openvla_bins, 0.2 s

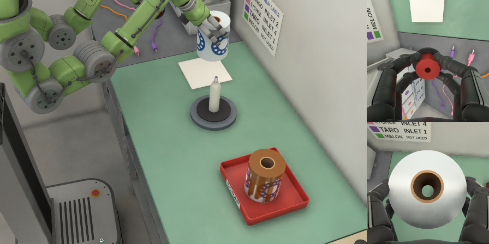R 98 -306 1412, 54 35 76, 43 67 -61, 94, tips 19 -57 147, 18 54 147, -18 55 146, -18 -56 147. L -106 -425 1611, 47 40 79, -82 53 21, 19, tips 19 17 145, 18 -18 145, -18 -19 145, -18 20 145. Base. Camera 1128, 0 -68 -73

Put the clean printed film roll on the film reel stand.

132 153 104 128 136 137 161 128 128 128 128 128 128 128 128 128 128 128 128 128 128 128 128 128 128 8 128 128 128 128 128 127 128 128 127 128 128 128 128 128 128
